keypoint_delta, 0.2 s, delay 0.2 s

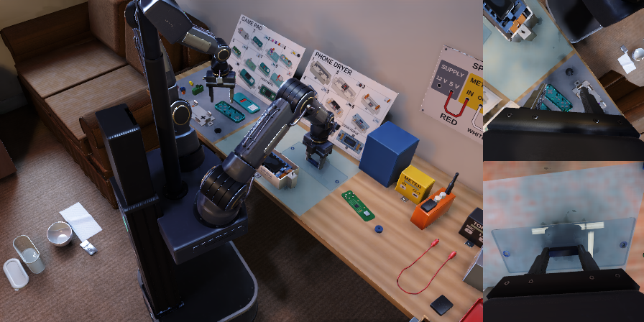R 288 1210 1192, 0 100 0, 64 0 -77, 56. L -80 1048 1385, 0 100 0, -100 0 8, 67. Base. Camera 2010, 0 71 70, 100 0 0

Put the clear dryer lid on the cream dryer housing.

R500497500506500492493500508 L500500500
